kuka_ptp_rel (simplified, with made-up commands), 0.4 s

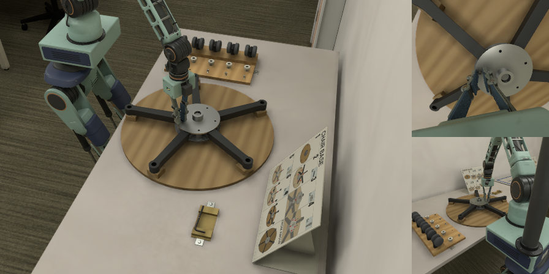R joints 27 40 0 100 0 40 6, 484 -232 80, 0 0 -100, 54 84 0, 15. Torso joints 388. Base. Camera 848 -1335 1116, -17 69 -70, 97 25 1

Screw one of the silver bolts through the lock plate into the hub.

PTP_REL {A1 8.52, A2 0.71, A3 11.33, A4 -0.09, A5 -11.27, A6 0.74, A7 -38.98}
